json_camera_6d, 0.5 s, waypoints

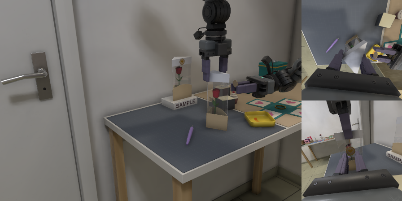R 306 -43 979, -95 14 -29, -32 -29 90, 24. L 215 -81 932, 5 95 32, 95 -14 29, 52. Base. Camera 408, -5 -95 -32
{"right": {"position": [0.306, -0.043, 0.979], "rotation": [-0.046, -0.947, -0.319, -0.320, -0.288, 0.902], "gripper": 0.024}, "left": {"position": [0.215, -0.081, 0.932], "rotation": [-0.321, -0.287, 0.903, 0.946, -0.143, 0.290], "gripper": 0.052}, "base": [0.000, 0.000, 0.000]}

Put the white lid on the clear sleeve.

{"right": {"position": [0.306, -0.043, 0.979], "rotation": [-0.047, -0.947, -0.319, -0.320, -0.288, 0.902], "gripper": 0.023}, "left": {"position": [0.213, -0.080, 0.928], "rotation": [-0.321, -0.287, 0.903, 0.946, -0.144, 0.291], "gripper": 0.064}, "base": [0.000, 0.000, 0.000]}
